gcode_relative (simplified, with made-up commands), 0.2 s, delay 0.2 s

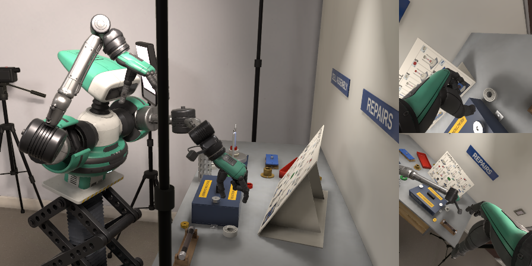R 434 -245 423, 0 -1 -100, 91 42 0, 96, tips 15 -12 123, 21 106 124, 4 106 125, -13 107 122, -28 104 102. L 657 -98 119, 2 15 -99, -100 4 -1, 36, tips 15 -12 125, 15 -82 125, 6 -44 74, -10 -40 66, -21 -39 60. Base. Camera 1006 -1116 629, -40 87 -28, 91 42 1

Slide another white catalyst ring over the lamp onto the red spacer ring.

T2 G91 G1 X0.3 Y-1.2 Z-25.8 A1.9 B-0.3 C-3.1 S35.6
